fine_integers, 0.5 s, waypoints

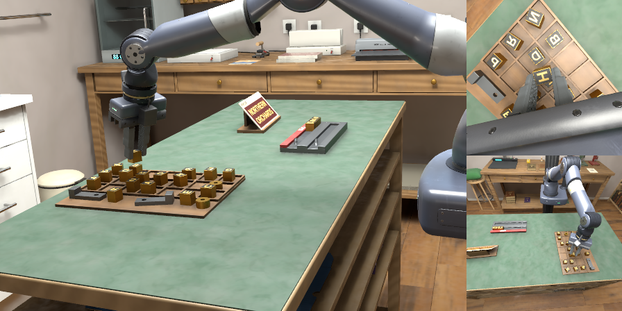R 752 123 937, 26 -9 -96, -34 -94 0, 23. Base. Camera 13 1096 1243, 45 -86 -26, -89 -45 -6
75220,12318,93655,30181,-5271,4182,2304,0,0,0

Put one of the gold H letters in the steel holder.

67744,-4275,93657,28085,-11019,3818,4,-11,10,5
